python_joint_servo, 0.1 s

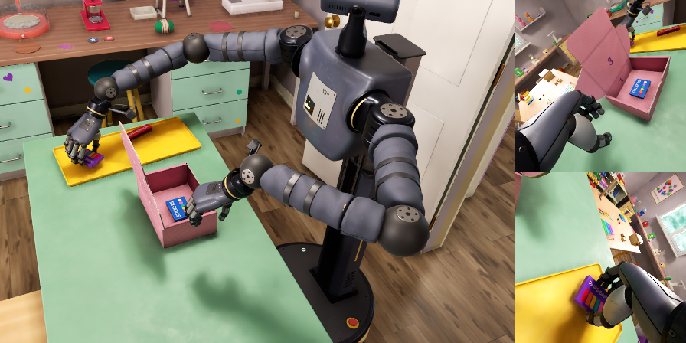R joints 75 42 -88 55 97 -40 -40, 717 -332 896, 15 -17 -97, 74 67 0, 52, tips 15 8 124, 21 75 126, 4 75 125, -13 70 121, -28 70 109. L joints 90 61 -92 120 76 -52 34, 489 158 1024, -7 -12 -99, -85 53 0, 37, tips 15 -21 124, 21 -73 125, 4 -73 125, -13 -73 122, -28 -75 109. Torso joints 724. Base. Camera 780 918 1853, -36 -67 -64, -91 42 7
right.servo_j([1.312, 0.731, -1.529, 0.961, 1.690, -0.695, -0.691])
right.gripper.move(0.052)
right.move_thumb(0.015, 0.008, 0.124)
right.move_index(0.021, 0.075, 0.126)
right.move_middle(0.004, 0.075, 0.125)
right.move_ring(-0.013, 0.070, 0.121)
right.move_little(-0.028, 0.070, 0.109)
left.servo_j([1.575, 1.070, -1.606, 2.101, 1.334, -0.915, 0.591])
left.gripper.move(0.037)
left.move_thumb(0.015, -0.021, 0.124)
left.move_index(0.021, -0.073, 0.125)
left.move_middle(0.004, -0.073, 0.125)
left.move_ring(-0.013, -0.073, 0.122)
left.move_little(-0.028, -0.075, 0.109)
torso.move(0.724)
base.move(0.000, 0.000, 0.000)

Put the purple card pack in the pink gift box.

right.servo_j([1.375, 0.811, -1.583, 1.132, 1.583, -0.696, -0.482])
right.gripper.move(0.037)
right.move_thumb(0.015, 0.022, 0.123)
right.move_index(0.021, 0.065, 0.124)
right.move_middle(0.004, 0.072, 0.125)
right.move_ring(-0.012, 0.070, 0.121)
left.servo_j([1.573, 1.070, -1.607, 2.103, 1.330, -0.913, 0.594])
left.gripper.move(0.036)
left.move_index(0.021, -0.072, 0.125)
left.move_little(-0.028, -0.075, 0.110)
torso.move(0.725)
